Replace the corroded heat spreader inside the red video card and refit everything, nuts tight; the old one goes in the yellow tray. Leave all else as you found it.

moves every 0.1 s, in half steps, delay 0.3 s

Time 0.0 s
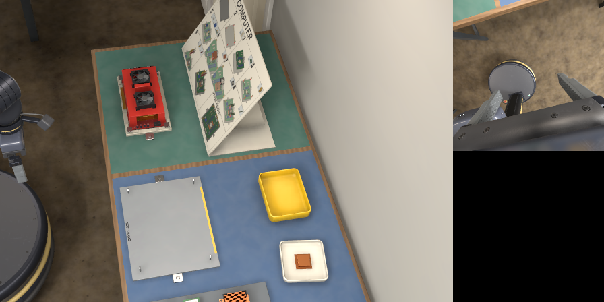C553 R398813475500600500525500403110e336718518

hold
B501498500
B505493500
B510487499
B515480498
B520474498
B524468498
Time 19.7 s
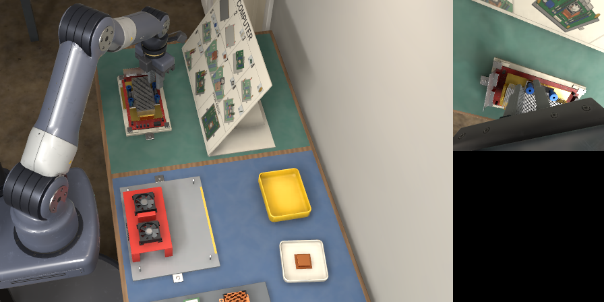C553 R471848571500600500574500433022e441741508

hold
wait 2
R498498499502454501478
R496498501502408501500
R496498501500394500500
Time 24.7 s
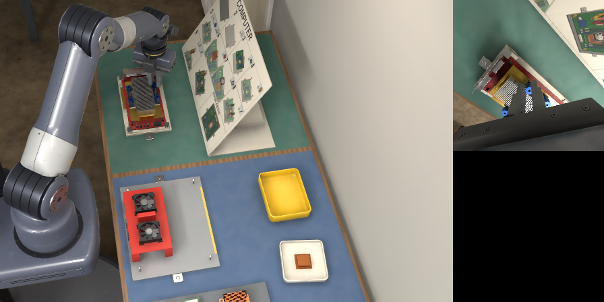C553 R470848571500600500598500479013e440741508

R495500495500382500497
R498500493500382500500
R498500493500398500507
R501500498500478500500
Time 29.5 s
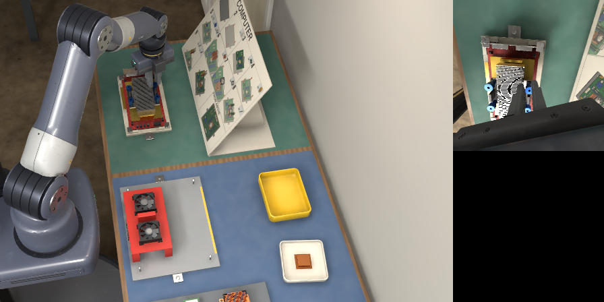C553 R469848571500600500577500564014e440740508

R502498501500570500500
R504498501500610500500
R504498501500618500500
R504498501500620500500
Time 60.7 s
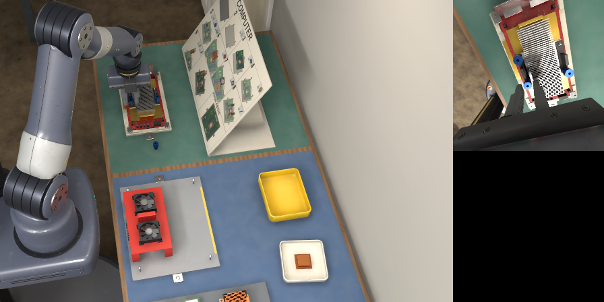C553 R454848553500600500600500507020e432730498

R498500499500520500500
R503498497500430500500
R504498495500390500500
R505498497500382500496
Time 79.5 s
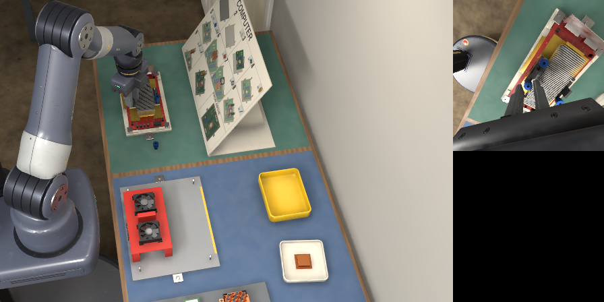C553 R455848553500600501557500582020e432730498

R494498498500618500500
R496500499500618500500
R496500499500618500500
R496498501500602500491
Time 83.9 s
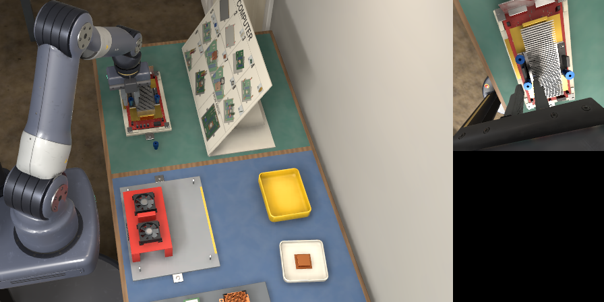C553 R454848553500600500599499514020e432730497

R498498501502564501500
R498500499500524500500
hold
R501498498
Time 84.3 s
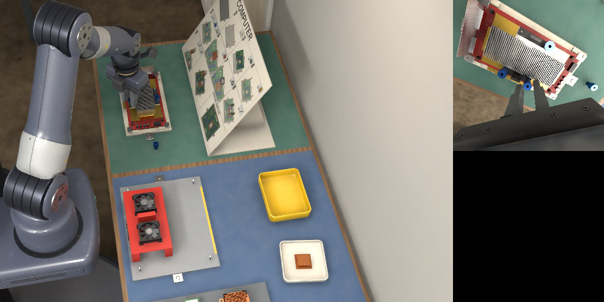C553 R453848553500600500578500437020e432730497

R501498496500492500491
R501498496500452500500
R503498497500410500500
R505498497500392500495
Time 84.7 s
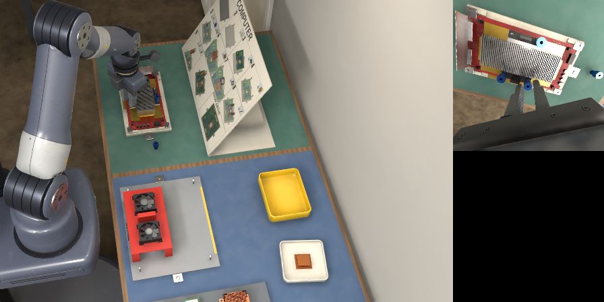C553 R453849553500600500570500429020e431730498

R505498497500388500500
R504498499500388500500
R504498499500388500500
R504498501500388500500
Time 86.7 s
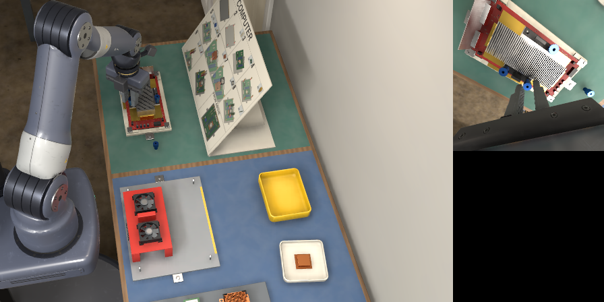C553 R454849553500600500588500453020e432730498

R505498497500382500500
R505500497500382500497
R504500499500382500497
R504500499500382500497
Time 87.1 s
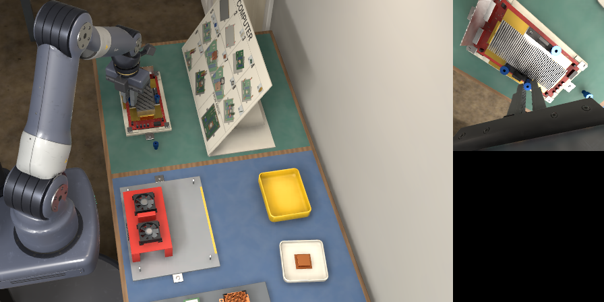C553 R454848553500600500591500458013e432730497

R504500501500382500497
R504500501500382500500
R501500502500398500507
R500500500500480500500
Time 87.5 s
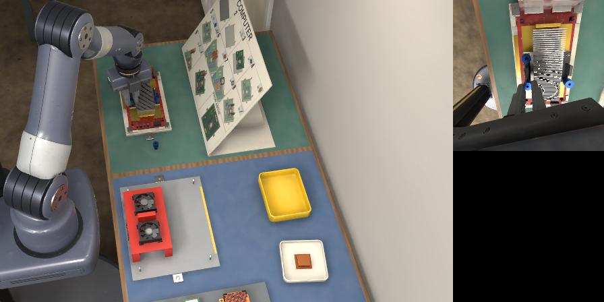C553 R455848553500600500584500554013e432730498

R497498495500568500500
R498498493500610500500
R497498495501618498500
R495498496501618498500
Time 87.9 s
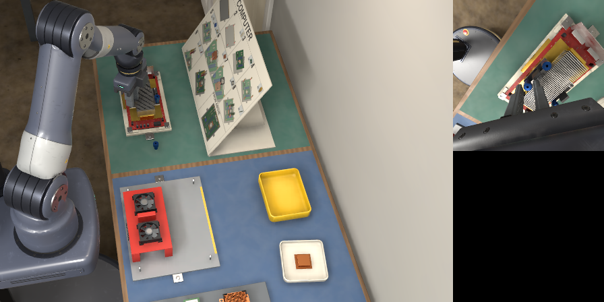C553 R455849554500600500540500591020e433730498

R495498496500618500500
R496500499500618500500
R496500499500618500500
R494498500500618500500
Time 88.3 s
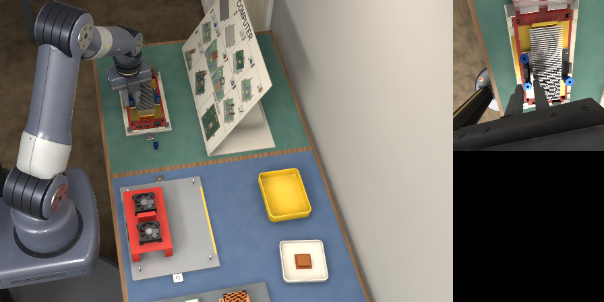C553 R454848553500600500596500529020e432730497

R496498501500602500491
R499498498500522500500
R503500497502436501500
R505500497502398501495
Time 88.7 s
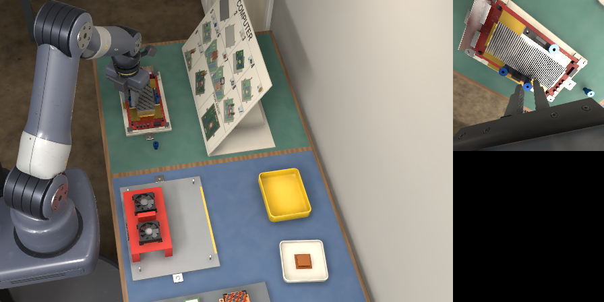C553 R453848553500600500583500444020e432730498

R505498497500390500500
R505498497500388500500
R505500497500390500500
R504500499500392500500
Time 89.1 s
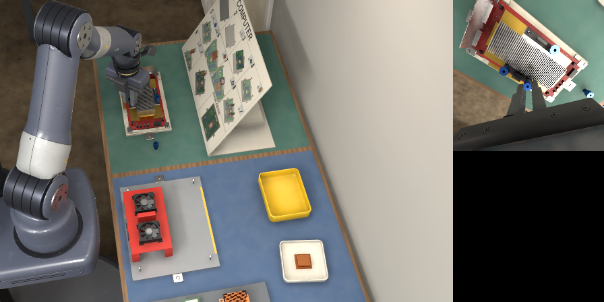C553 R454848553500600500593500465014e432730497

R504498501500390500500
R502498501500390500500
R502500501502396501500
R502498501502436501500
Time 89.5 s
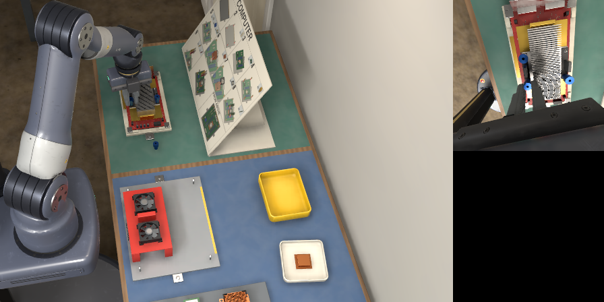C553 R455848553500600500589500546014e432730498

R500496500500478500500
hold
R499496498
R499494498
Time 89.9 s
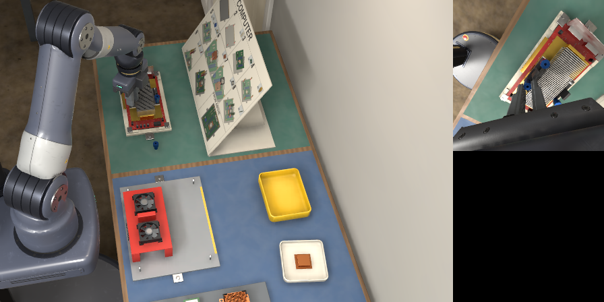C553 R455848553500600500540500592014e433730498

R501492498
hold
hold
hold
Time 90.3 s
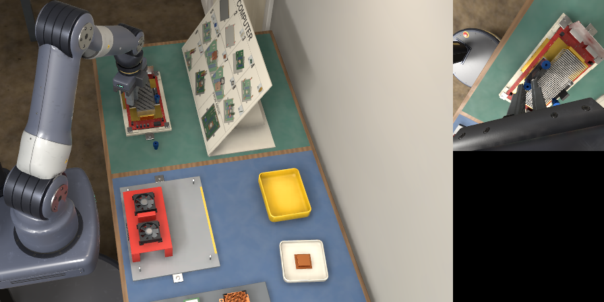C553 R455848554500600500538500593014e432730497

R499488498
R502476494500502500500
R515470477500514500500
R532472457500528500500
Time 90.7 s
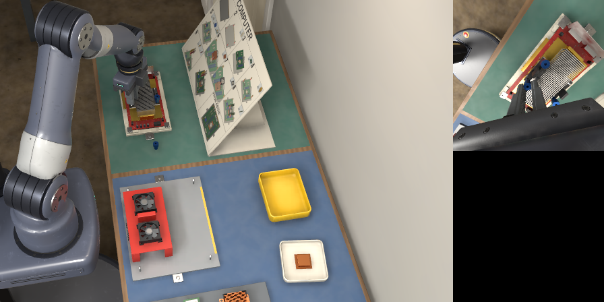C553 R455847554500600500538500592014e432730497

R548484437500542500500
R558494425500552500500
R562498417500558500500
R562500417498556499500
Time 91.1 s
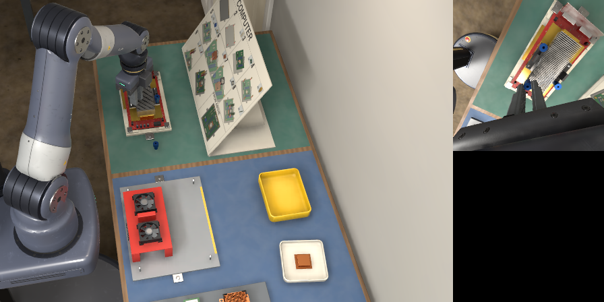C553 R460841547500600500551500586014e432726492

R562500417499556498500
R561500419499556498500
R558508423500552500500
R552520431500546500500
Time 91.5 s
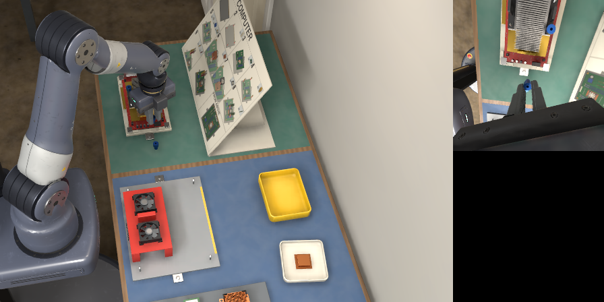C553 R472841531499600500579500561014e437723482

R530544458498528499500
R508564486
R501558498
R500536500
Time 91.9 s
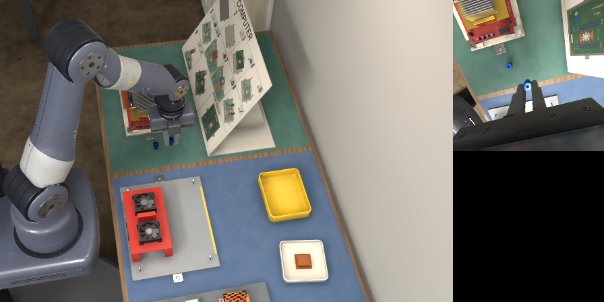C553 R485844514500600501597500522014e442723476

R499522498
R499514498
R500508500
hold
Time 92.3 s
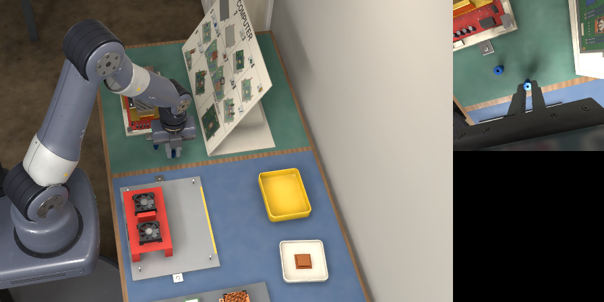C553 R486856513500600500598500521013e449727481

hold
R499498498
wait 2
R501500498
hold
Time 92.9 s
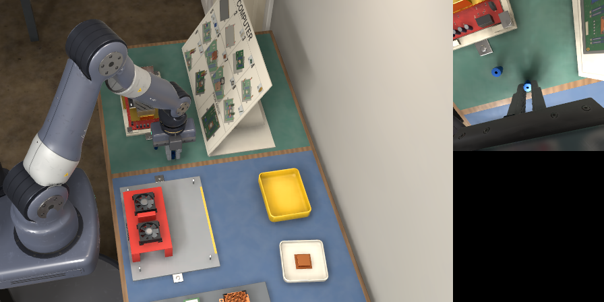C553 R486857513500600500598500521013e450728482

hold
R498502499
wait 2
R498502499502500501510
R498500499502500501509
hold
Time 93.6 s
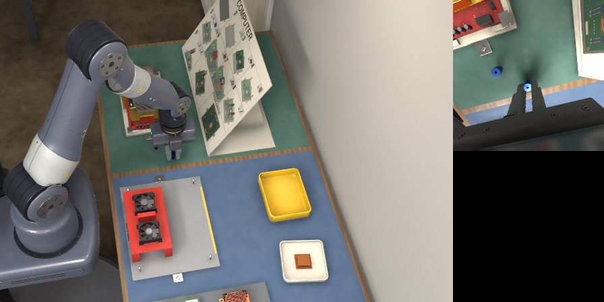C553 R486857513500600500598500521013e450728482

hold
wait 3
R501490498
R501476498
R499454498
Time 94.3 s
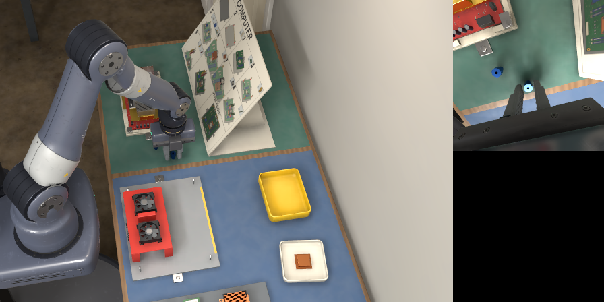C553 R486857513500600500598500521022e450728482

R498438501500502500500
R487438517500510500500
R475450537500520500500
R458470561498532499500
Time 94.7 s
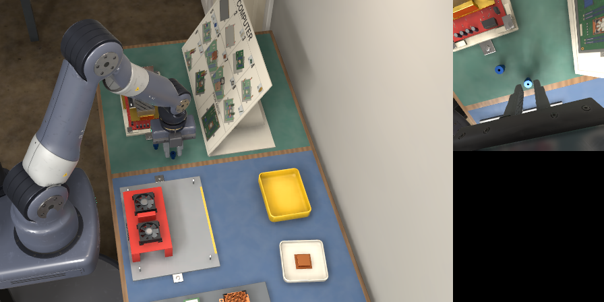C553 R486852513500600501598500521022e447726480

R449490579500542500500
R443500586500546500500
R443500586500546500500
R443500586502544501500
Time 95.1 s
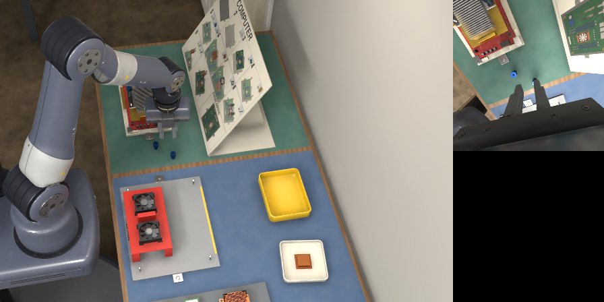C553 R481841521500600500600500506022e440723478

R446500585502544501500
R444500584502546501500
R444498584502546501500
R447500581502544501500
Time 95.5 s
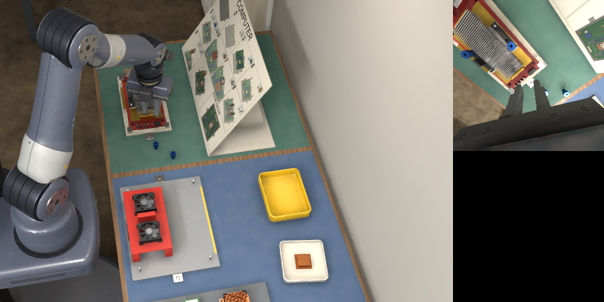C553 R468841541501600500596499472022e436725488

R453504572501538502500
R471518546499524502500
R487532517500512500500
R497530503
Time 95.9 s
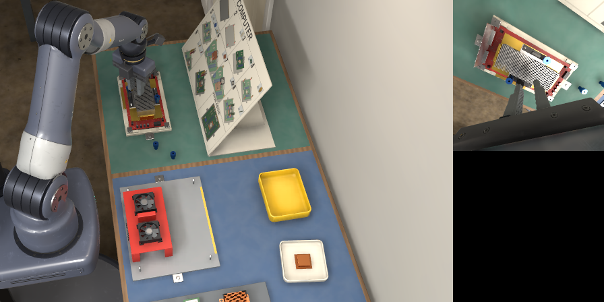C553 R456842560501600500581499442022e432730498

R499520498
R501508498
R501502498
hold
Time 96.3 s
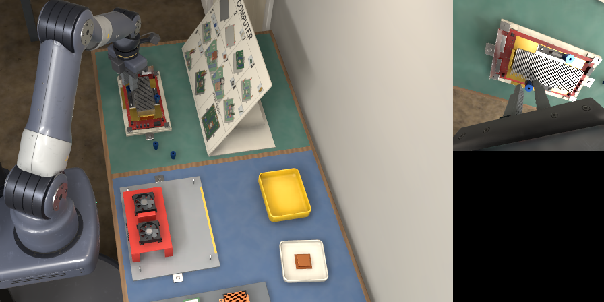C553 R452847567500600500574500432022e431735505

hold
R498498499502454501478
R496498501502408501500
R496498501500392500500
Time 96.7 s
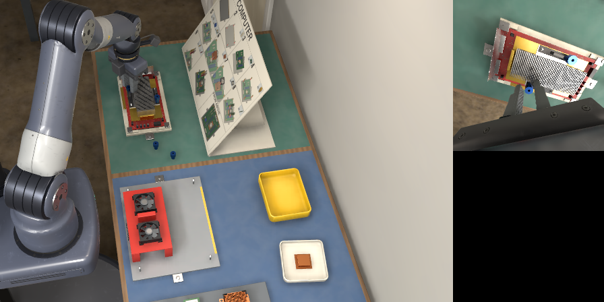C553 R452849567500600500574500433022e432735505

R496498499500392500500
R494498498500390500500
R495498496500390500500
R495498496500390500500
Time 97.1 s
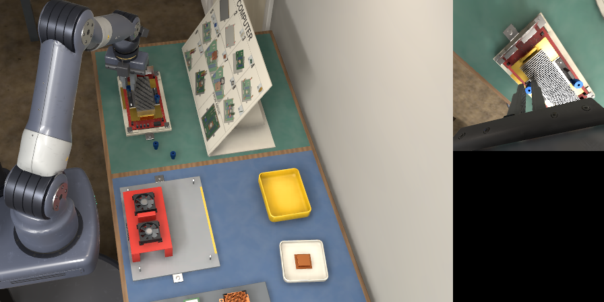C553 R452848567500600500600500491013e431735505

R495498495500392500500
R497498495500392500500
R497498495500406500510
R499498498500486500507
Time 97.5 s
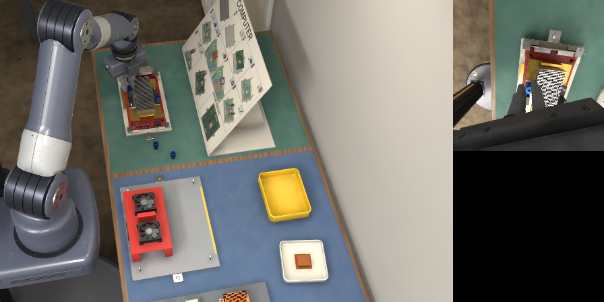C553 R451848567500600500574500567013e431735505

R502498501500572500500
R504500501500610500500
R504500501500618500500
R504500501500618500500
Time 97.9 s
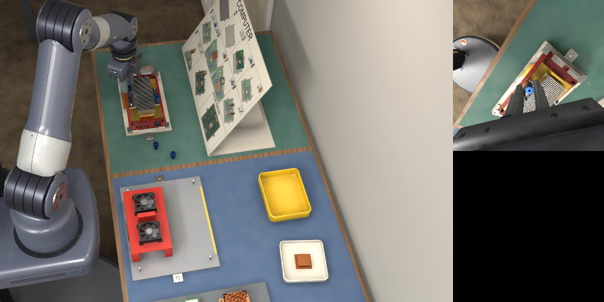C553 R450848566500600500548500588020e431735505

R504498499500618500500
R505498497500618500500
R505498497500616500500
R505498497500618500500
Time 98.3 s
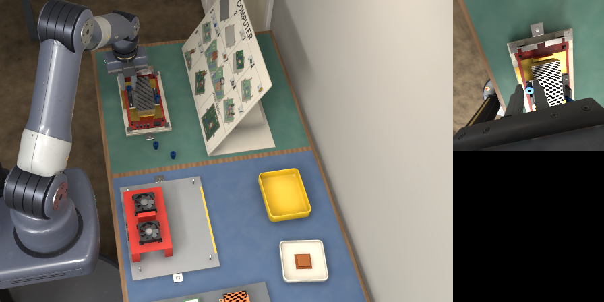C553 R451849567500600500598500518020e431735506

R503498497500602500491
R501498498500520500500
R498500499502430501500
R496500499502390501500
